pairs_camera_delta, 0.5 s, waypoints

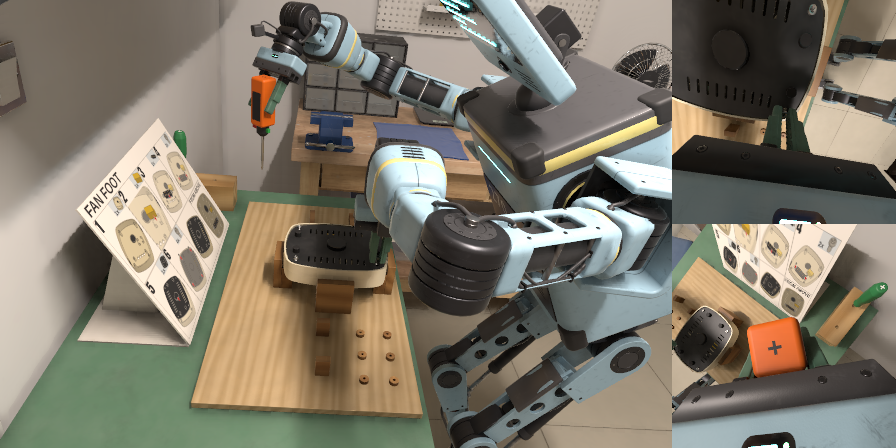R -166 -266 1117, -42 91 4, -77 -38 52, 42. L 80 60 954, -10 81 58, 100 8 6, 8. Base. Camera 1450, 9 -86 -50

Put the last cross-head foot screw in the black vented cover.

R: position x=+0 y=-1 z=+0 grip=-10 | L: position x=+3 y=+3 z=+2 grip=-8 | base forward=+0 left=+0 turn_left=+0.0
